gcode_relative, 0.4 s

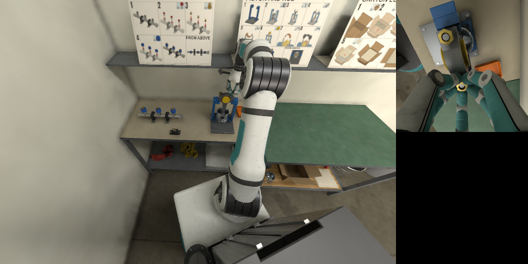R 602 -284 260, -1 0 -100, -3 -100 0, 13, tips 0 -14 147, 13 -5 146, 9 11 146, -9 13 146, -14 -5 146. Base. Camera 13 161 771, 57 -20 -80, -33 -94 0

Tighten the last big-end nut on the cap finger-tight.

G91 G1 X-0.1 Y0.0 Z0.3 A-0.1 B-0.5 C5.6 S14.6
M100 (thumb) 0.0 -9.2 4.2
M100 (index) 11.9 -3.7 6.8
M100 (middle) 9.1 9.8 7.0
M100 (ring) -6.0 12.1 6.9
M100 (little) -12.7 -4.6 7.0
